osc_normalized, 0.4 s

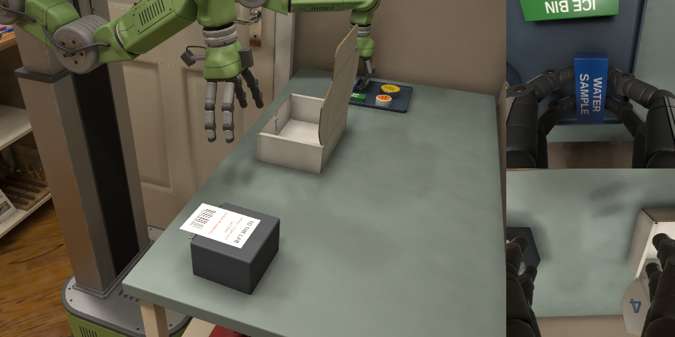R 434 -176 167, 17 1 -98, 0 100 1, 126, tips 19 -74 146, 18 74 147, -18 74 147, -18 -74 147. L 551 417 21, 0 0 -100, -100 3 0, 26, tips 19 21 146, 18 -21 146, -18 -21 146, -18 21 146. Base. Camera 775 -931 597, -31 77 -55, 93 38 0

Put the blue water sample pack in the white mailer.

[0.001, 0.002, 0.000, 0.000, 0.000, 0.000, -0.68, 0.000, 0.091, 0.001, 0.000, -0.093, 0.001, 0.000, -0.084, -0.001, 0.000, 0.096, 0.000, -0.100, -0.098, 0.431, 0.001, -0.005, -0.119, 0.82, 0.000, 0.000, 0.000, 0.000, 0.000, 0.000, 0.000, 0.000, 0.000, 0.000, 0.000, 0.000, 0.000, 0.000, 0.000]
